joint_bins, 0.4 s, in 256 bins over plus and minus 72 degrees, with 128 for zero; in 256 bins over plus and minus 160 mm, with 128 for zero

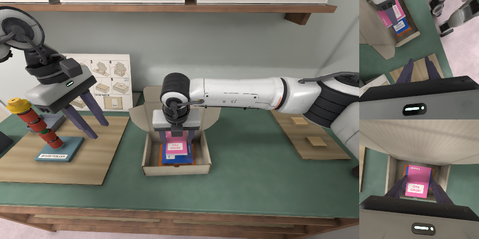R joints 88 14 -92 96 -106 86 83, 479 -5 115, 24 0 -97, 0 -100 1, 79. L joints 99 54 -85 103 -77 95 -59, 449 230 221, 0 -14 -99, -94 33 -4, 40. Torso joints 363. Base. Camera 152 -2 536, 72 -3 -69, -3 -100 0

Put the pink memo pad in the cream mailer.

126 127 127 127 126 127 129 100 128 128 128 128 128 128 128 80 128 128 128 128
